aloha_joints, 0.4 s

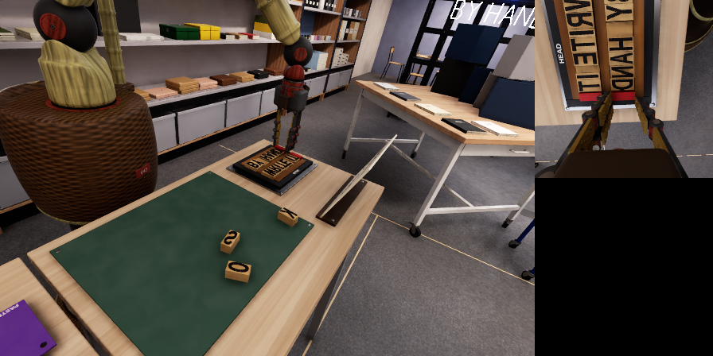R joints -23 23 32 85 0 39 130, 577 240 44, 0 0 -100, -96 28 0, 41. Torso joints 255. Base. Camera 745 -567 411, -21 82 -53, 94 32 12
[-0.410, 0.408, 0.565, 1.482, 0.006, 0.681, 2.261, 0.31, 0.255, 0.000, 0.000, 0.000]

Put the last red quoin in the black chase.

[-0.411, 0.410, 0.568, 1.482, 0.000, 0.673, 2.267, 0.42, 0.255, 0.000, 0.000, 0.000]
